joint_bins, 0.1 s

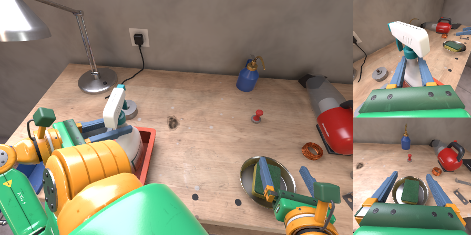R joints 42 30 -75 127 -1 -62 -123, 406 51 145, 72 54 -43, 60 -80 0, 80. L joints -31 -6 107 126 -68 98 -57, 165 357 191, 95 -1 -32, -1 -100 1, 30. Torso joints 875. Camera 98 62 558, 39 49 -78, 79 -62 0

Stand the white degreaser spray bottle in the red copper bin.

128 128 128 128 128 128 128 255 128 128 128 128 128 128 128 78 128
